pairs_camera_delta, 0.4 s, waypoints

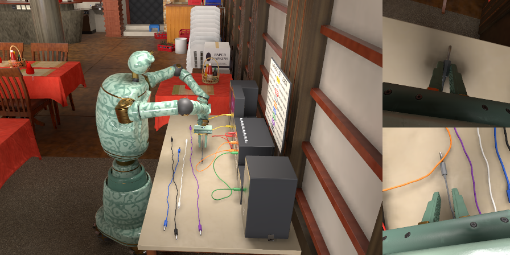R 68 108 1983, -3 100 -8, -100 -3 3, 24. L 89 -86 2468, 3 57 82, 100 2 -5, 14. Base. Camera 1013, 0 -90 -43

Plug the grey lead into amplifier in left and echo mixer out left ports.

R: position x=+0 y=+0 z=-1 rotation rx=+0.0 ry=-0.1 rz=-0.3 | L: position x=+0 y=-49 z=+32 rotation rx=-0.2 ry=-0.3 rz=+0.1 grip=-13 | base forward=+0 left=+0 turn_left=+0.0
